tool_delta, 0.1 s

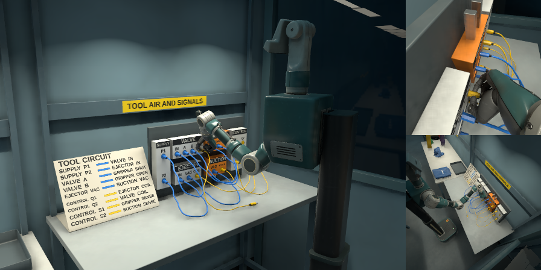R -9 442 1663, -52 82 22, 77 34 54, 2, tips 16 35 105, 18 58 108, 7 45 63, -10 43 55, -22 42 51. Base. Camera 661, 0 21 98, 100 -1 0

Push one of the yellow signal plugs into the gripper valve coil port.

R496501499500500500498t505517491i505481486m500500500r499501500l500500500 B500500500
